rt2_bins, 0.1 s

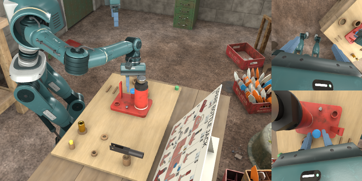R 454 -364 73, -5 -31 -95, -99 16 0, 35. L 413 -54 287, 0 0 -100, 0 -100 0, 110. Base. Camera 296 -1338 828, 14 78 -61, 99 -17 0

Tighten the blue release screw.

0 128 128 128 128 128 171 173 128 128 128 128 128 128 0 128 128 128
